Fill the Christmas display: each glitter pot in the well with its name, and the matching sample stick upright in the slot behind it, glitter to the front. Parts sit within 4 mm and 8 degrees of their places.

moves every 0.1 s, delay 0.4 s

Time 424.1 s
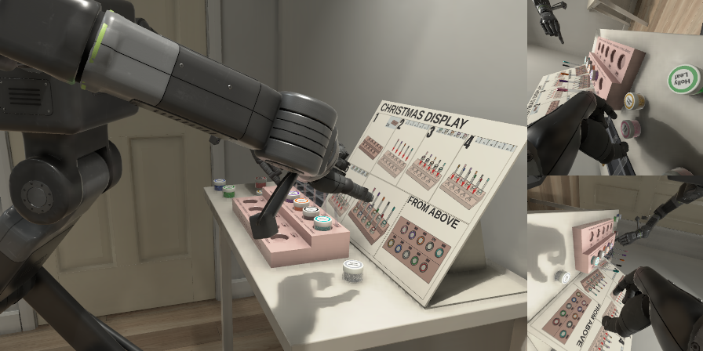C515 R528549403576550540453500588026t515519625i515575626m506543574r490540566l479539559e438490345 L506582531552585506489500599029t515483624i515423626m507457574r490460566l479461559e430516606

Lt500501500i500499500r500500501
Lt500501500i500499500
Lt500499500i500502500
Lt500496500i500504500
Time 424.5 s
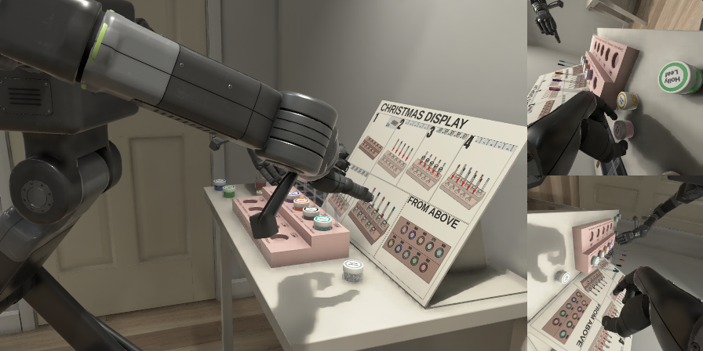C515 R528549403576550540453500588026t515519625i515575626m506543574r490540566l479539559e438490345 L506586531552585506489500599023t515480624i515427625m507457574r490460566l479461559e430518605

hold
Lt500496500i500505500
Lt500497500
Lt500501500i500501500r500500499
Lt500495499i500505499m500500499l500500499
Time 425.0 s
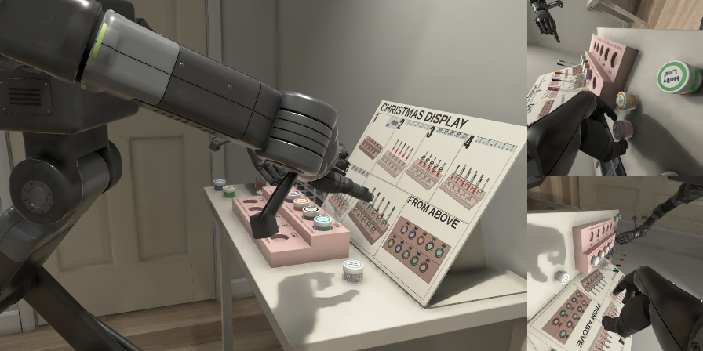C515 R528549403576550540453500588026t515519625i515575626m506543574r490540566l479539559e438490345 L506586531552585506489500599020t515478624i515429625m507457574r490460567l479461559e430518605

L500500500t501490498i501509498m500500497r500500497l500500497
L500499500t501487497i501512497r500500497l501500497
L500496500m500500497r500500497
L500491500t501487497i502513497m500500497r500500497l501499498
L500482498500501500500m500500497r500500497l500500498
L500475496500502500500m500500497l500500498
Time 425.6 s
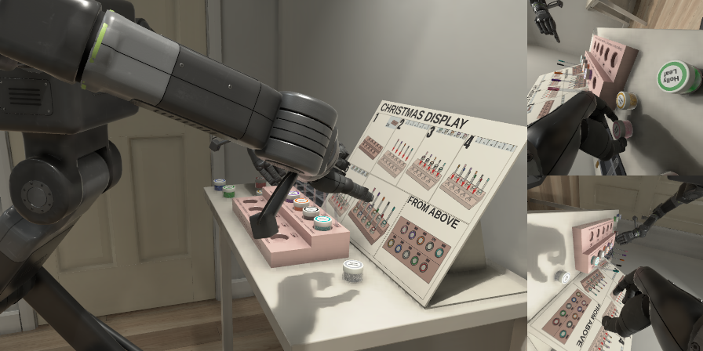C515 R528549403576550540453500588026t515519625i515575626m506543574r490540566l479539559e438490345 L506587531552585506489500599017t515476624i515431625m507457572r490460565l478461558e430518605

L499469489500503500500m500500497r500500497l500500498
L497468481500504500500
L495469470500505500500m500500497r500499497l500499498
L494474462500506500500
